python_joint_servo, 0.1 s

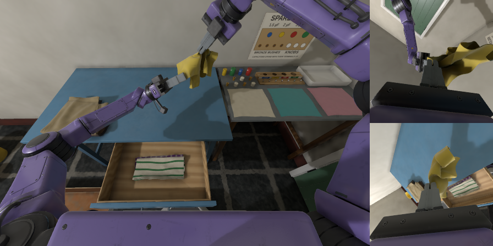R joints 123 30 81 76 -33 -87 -74, 595 -60 1216, 30 44 -85, -48 -70 -53, 2. L joints 65 40 104 88 39 -61 -76, 548 8 1134, 2 -87 49, 88 -21 -42, 2. Torso joints 739. Base. Head 0 55. Camera 122 0 1444, 57 0 -82, 0 -100 0
right.servo_j([2.153, 0.525, 1.410, 1.323, -0.585, -1.518, -1.287])
right.gripper.move(0.002)
left.servo_j([1.137, 0.697, 1.818, 1.534, 0.683, -1.059, -1.321])
left.gripper.move(0.002)
torso.move(0.739)
base.move(0.000, 0.000, 0.000)
head.move(0.000, 0.959)

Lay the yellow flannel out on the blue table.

right.servo_j([2.142, 0.528, 1.404, 1.331, -0.599, -1.499, -1.296])
left.servo_j([1.223, 0.761, 1.748, 1.580, 0.660, -0.998, -1.131])
left.gripper.move(0.001)
